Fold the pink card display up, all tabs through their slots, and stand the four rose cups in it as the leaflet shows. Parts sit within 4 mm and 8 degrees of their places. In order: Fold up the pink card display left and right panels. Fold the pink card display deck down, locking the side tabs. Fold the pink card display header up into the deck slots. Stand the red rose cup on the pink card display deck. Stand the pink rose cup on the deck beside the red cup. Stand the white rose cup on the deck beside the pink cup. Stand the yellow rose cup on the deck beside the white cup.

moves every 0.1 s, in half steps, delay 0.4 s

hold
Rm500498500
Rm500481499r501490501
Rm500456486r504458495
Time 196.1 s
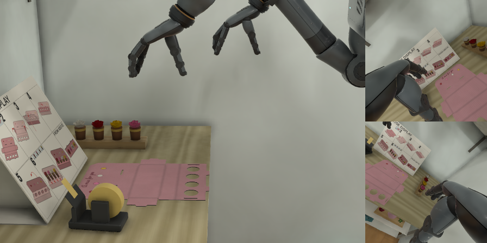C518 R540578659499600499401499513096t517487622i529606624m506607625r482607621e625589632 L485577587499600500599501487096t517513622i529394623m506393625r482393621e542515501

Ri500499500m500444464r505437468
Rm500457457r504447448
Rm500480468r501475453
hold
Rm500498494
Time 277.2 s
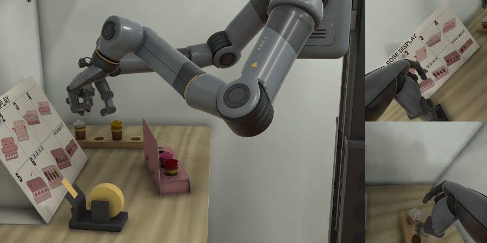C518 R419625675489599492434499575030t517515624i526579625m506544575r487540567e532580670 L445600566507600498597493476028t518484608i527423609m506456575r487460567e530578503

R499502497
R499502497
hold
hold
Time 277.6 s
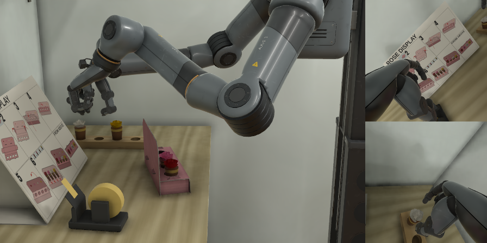C518 R419625675488599492434498575030t517515624i526579625m506544575r487540567e532580670 L445600567507600498597493476028t518484608i527423609m506456575r487460567e529578503

R492526512t500497500i500503500
R486550522t500496500
R490556518
R495552509
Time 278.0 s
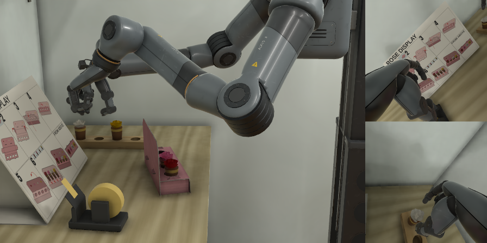C518 R419625675488599492434498575030t517515624i526579625m506544575r487540567e532580670 L445600567507600498597493476028t518484608i527423609m506456575r487460567e529578503

R499548502
R502542501
R502526501
R500508500
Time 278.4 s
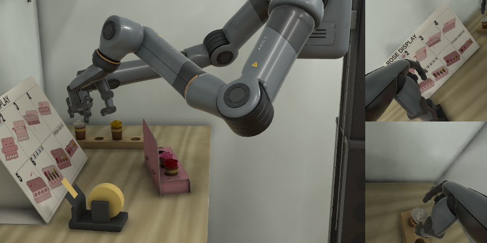C518 R417636678489599492434498575035t517511624i527581625m506544575r487540567e529578668 L445600567507600498597493476028t518484608i527423609m506456575r487460567e529578503

hold
hold
hold
hold
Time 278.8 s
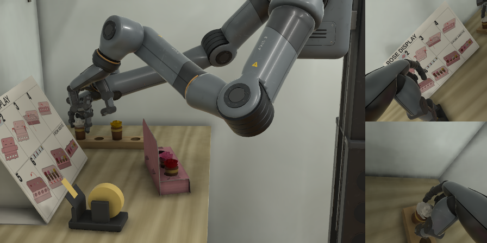C518 R417642679488599492434498575035t517511624i527581625m506544575r487540567e528578666 L445600567507600498597493476028t518484608i527423609m506456575r487460567e529578503

R502498501
hold
R501500503
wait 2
Rt500504500i500497500
Rt500506500i499495500
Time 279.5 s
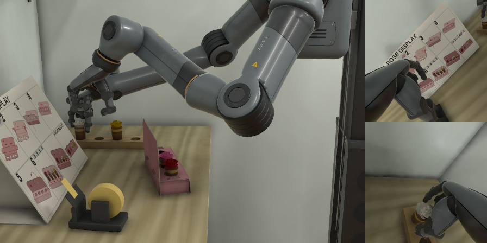C518 R417642679488599492434498575035t517511624i527581625m506544575r487540567e528578666 L445600567507600498597493476028t518484608i527423609m506456575r487460567e529578503

hold
Rt500504500i499495500
Rt500503500i499495500
Rt500503500i499495500
Rt500504500i499495500
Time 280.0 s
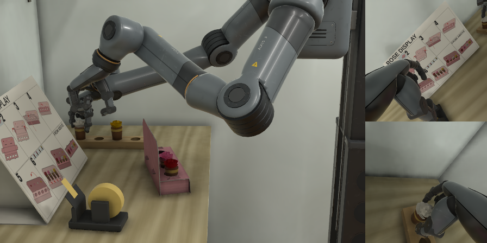C518 R417642679488599492434498575028t517516624i526577625m506544575r487540567e528578666 L445600567507600498597493476028t518484608i527423609m506456575r487460567e529578503

Rt500504500i499495500
Rt500504500i499495500
Rt501500500i500499500
Rt501505499i500495498m500500499r500500499
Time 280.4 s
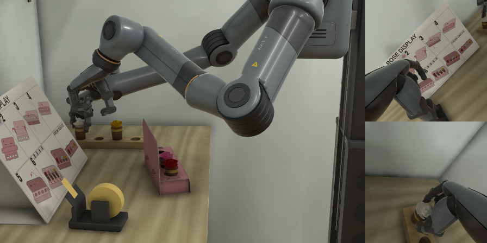C518 R417642679488599492434498575022t517519624i526571625m506544575r487540567e528578666 L445600567507600498597493476028t518484608i527423609m506456575r487460567e529578503

Rt501509498i499491497m500500497r500500497
R500496500t501512498i499489497
R500474500m500500497r500500497
R500444500t501511498i499489498m500500497r500500497
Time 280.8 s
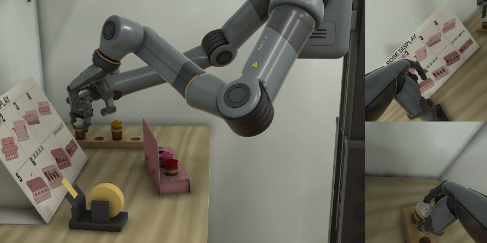C518 R417642679488599492434498575020t517520624i526569625m506544575r487540566e528578666 L445600567507600498597493476028t518484608i527423609m506456575r487460567e529578503

R498412499m500500497r500500497e506498524
R502390501t502511498m500500497r500500497e505494527
R531396496
R568418492501498498500i499489497m500500497r500501497
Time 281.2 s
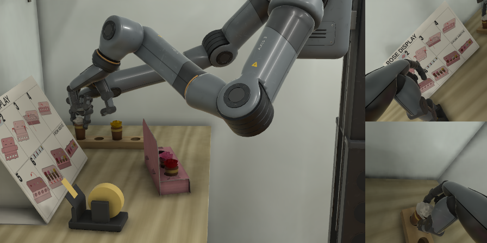C518 R417636679488599492434498575018t516522623i525568625m506544571r487540563e530579668 L445600567507600498597493476028t518484608i527423609m506456575r487460567e529578503

R600448489
R620472485498498499500
R629482484498496499500m500500497r500501498e605542520
R629484482e606532519
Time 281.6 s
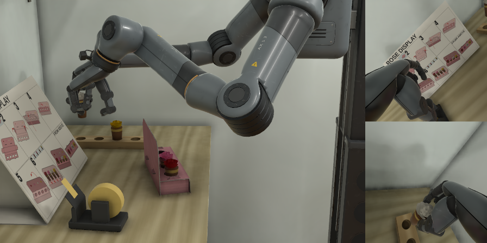C518 R424615678488599493434498575017t516522623i525568625m506544568r487541559e536581674 L445600566507600498597493476028t518484608i527423609m506456575r487460567e530578503

R624488474501498498500e602524506
R619492457501498496500e597518496
R603500431499496497500e578516483
R582508406499496497500e556514473
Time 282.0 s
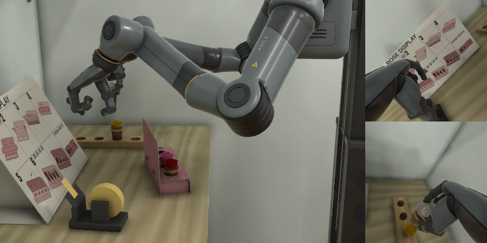C518 R451609674487599492432497574018t516522623i525568625m506544564r487542557e559591678 L445600567507600498597493476028t518484608i527423609m506456575r487460567e529578503

R560516390e532512465
R546522383e517512457
R543524379501498498500e510512455
R543522379e506512453
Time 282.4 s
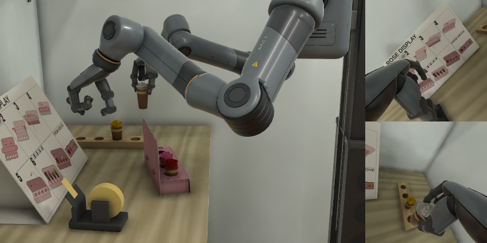C518 R474609660488599492431498572017t516522623i525568625m506544564r487542556e577594675 L445600567507600498597493476028t518484608i527423609m506456575r487460567e529578503

R544522377498496499500e505510451
R540520387e502508454
R524512432
R507504479
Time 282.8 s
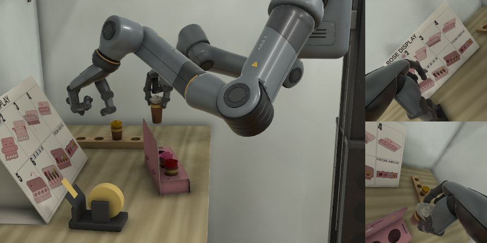C518 R484614634488599492430497571017t516522623i525568625m506544564r487542556e580597665 L445600566507600498597493476028t518484608i527423609m506456575r487460567e529578503

R500500500
hold
hold
hold
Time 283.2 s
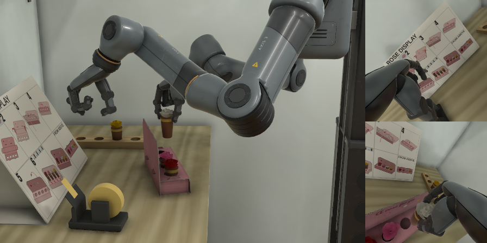C518 R489616618488599492429497570017t516522623i525568625m506544564r487542556e580598659 L445600566507600498597493476028t518484608i527423609m506456575r487460567e529578503

R492526497
R486550497
R488556498
R492550499t504511498m500501499r500501500
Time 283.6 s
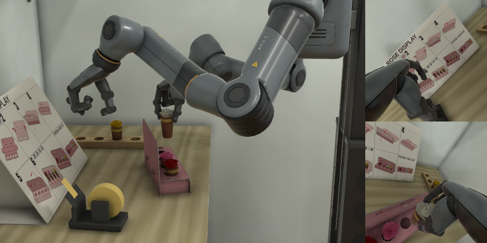C518 R489616618489599491429498570017t516522623i525568625m506544564r487542556e580598659 L445600567507600498597493476028t518484608i527423609m506456575r487460567e529578503

R496544501
R498538499
R500536500
R500534500e501498509
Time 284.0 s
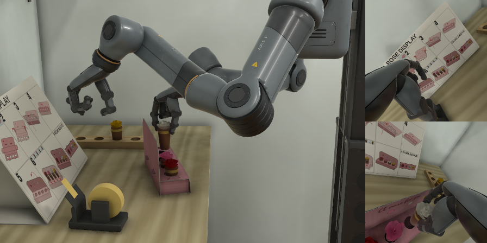C518 R487627618489599491429498570018t516522623i525568625m506544564r486542556e580598659 L445600567507600498597493476028t518484608i527423609m506456575r487460567e529578503

R502530501e499498510
R500526500
R500526500t501512498
R500524500
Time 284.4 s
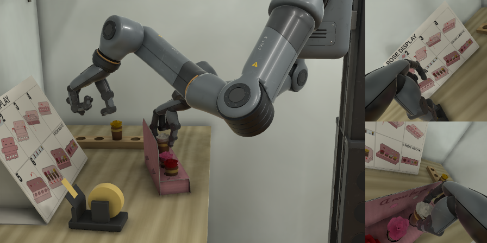C518 R487636618489599491429498570018t518521623i525568625m506545563r486543556e581597660 L445600566507600498597493476028t518484608i527423609m506456575r487460567e529578503

R502514501
hold
R500500500
hold
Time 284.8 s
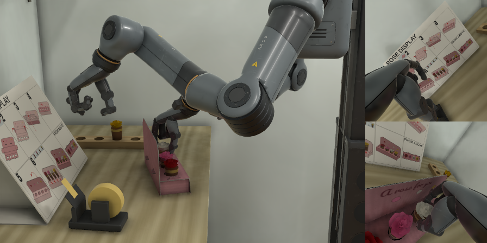C518 R487642618489599491429498570018t517521623i525568625m506545563r486543556e581597661 L445600566507600498597493476028t518484608i527423609m506456575r487460567e530578503

hold
R501502498
R501504498
R500504500
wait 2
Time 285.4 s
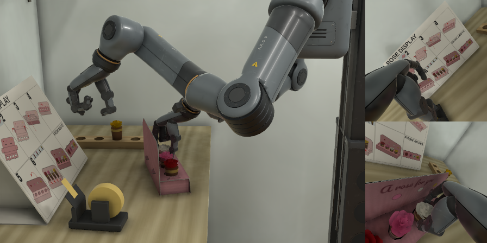C518 R487642618489599491429498570018t516522623i525568625m506545563r486543556e581597661 L445600566507600498597493476028t518484608i527423609m506456575r487460567e530578503

Rt501509499i499492498
Rt501503500i500497500
Rt500499500i500501500
Rt500499500i500501500
Rt500498500i500502500
Rt500498500i500502500
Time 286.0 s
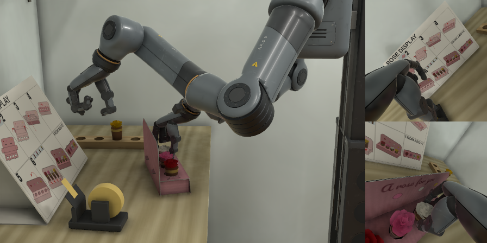C518 R487643618489599491429498570020t516520624i526569625m506545563r486543556e581597661 L445600566507600498597493476028t518484608i527423609m506456575r487460567e530578503

Rt501494500i501507500m500500502r500499502
Ri501508500m500500506r500499505
Rt500497500r500499505
Rt500499500m500500506r500499505
Rm500500505r500499505
Rm500499505r500499504
R500494500m500499504r500499503
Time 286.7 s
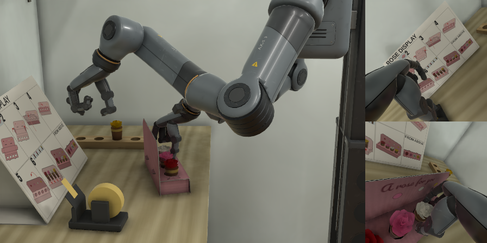C518 R487643618489599491429498570030t517514624i526578625m506545568r487542560e581597661 L445600566507600498597493476028t518484608i527423609m506456575r487460567e530578503

R500466500
R499434502r500500501
R500420517
R500420536e498498516
